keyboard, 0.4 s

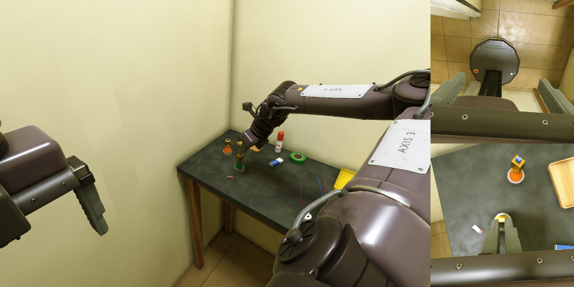R 103 462 647, -32 88 36, 75 0 66, 7. L -167 207 104, 0 100 0, 61 0 80, 110. Camera 563, 0 56 83, 100 0 0

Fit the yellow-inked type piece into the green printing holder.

R> a1 f2 x7
